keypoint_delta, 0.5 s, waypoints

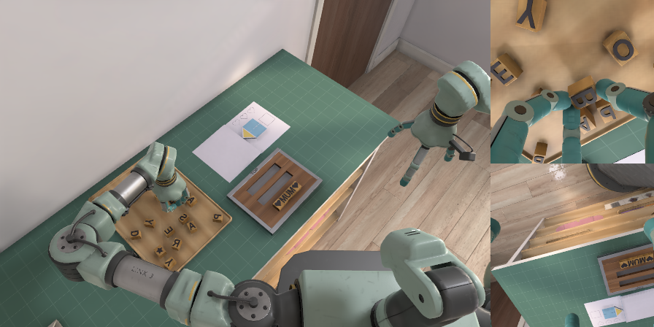R 421 739 499, 0 100 0, -100 0 1, 142, tips 0 -82 147, 71 41 147, -71 41 147. L -205 993 498, 0 100 1, -63 -1 78, 19, tips 0 34 147, 7 -5 147, -8 -5 147. Base. Camera 1046, 1 84 54, 100 -1 0

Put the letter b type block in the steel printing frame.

R500500500500500500500500500 L568481529527501490481500503t500492498i497505498m503505498 B500500500
